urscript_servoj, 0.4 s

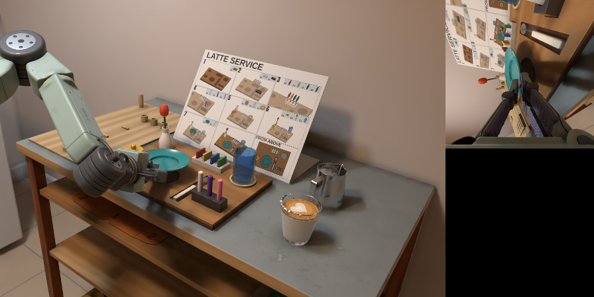R joints -17 110 103 130 130 111 -40, 695 -185 70, 84 31 -43, -41 -14 -90, 4. Torso joints 576. Base. Camera 81 -809 546, 74 51 -43, 59 -81 6
servoj([-0.2951, 1.9250, 1.8004, 2.2626, 2.2748, 1.9355, -0.6907])
rq_move(247)
set_torso([0.576])
set_base([0.000, 0.000, 0.0000])

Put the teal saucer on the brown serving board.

servoj([-0.2785, 1.9091, 1.8338, 2.2642, 2.2898, 1.9358, -0.7187])
rq_move(254)
